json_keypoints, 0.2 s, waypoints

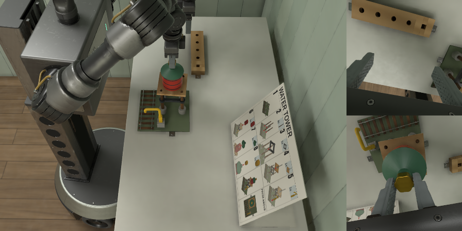R 363 72 1025, 0 0 -100, -10 99 0, 29. L 390 330 992, 0 0 -100, 14 -99 0, 95. Base. Camera 504 -835 1989, -9 57 -82, 99 15 0
{"right": {"points": [362.9, 71.8, 1145.4, 365.9, 47.4, 1025.5, 360.9, 95.8, 1025.4]}, "left": {"points": [389.3, 329.7, 1112.2, 397.8, 272.6, 992.2, 381.3, 386.9, 992.1]}, "base": [0.0, 0.0, 0.000]}

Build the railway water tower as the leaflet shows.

{"right": {"points": [363.0, 71.8, 1145.2, 355.5, 66.0, 1025.1, 371.2, 78.7, 1025.3]}, "left": {"points": [389.4, 328.3, 1112.1, 397.4, 271.4, 992.0, 381.2, 385.7, 992.3]}, "base": [-0.1, 0.0, 0.000]}
